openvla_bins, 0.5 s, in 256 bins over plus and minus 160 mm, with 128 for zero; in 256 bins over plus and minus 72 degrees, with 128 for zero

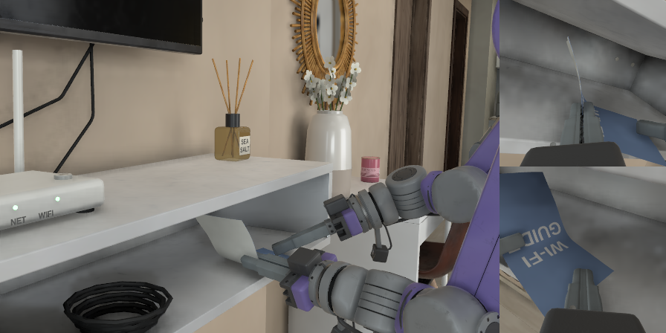R 51 139 912, -91 40 8, 3 -14 99, 0. L 3 143 818, -69 -10 72, 66 -49 57, 2. Camera 1160, 1 -99 -14

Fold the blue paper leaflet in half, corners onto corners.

128 128 128 128 128 129 0 136 128 136 57 121 205 0
